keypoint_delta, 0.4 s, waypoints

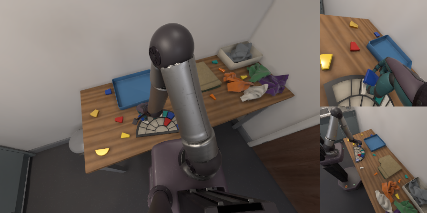R -110 739 348, 0 100 -5, -65 4 76, 27, tips 15 18 124, 15 75 125, 6 45 63, -10 42 56, -22 42 51. Base. Camera 804, 0 87 49, 100 0 0

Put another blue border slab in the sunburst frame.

R536520511494501510507500481t501515497i502485497m500500500r500500500l500500500 B500500500
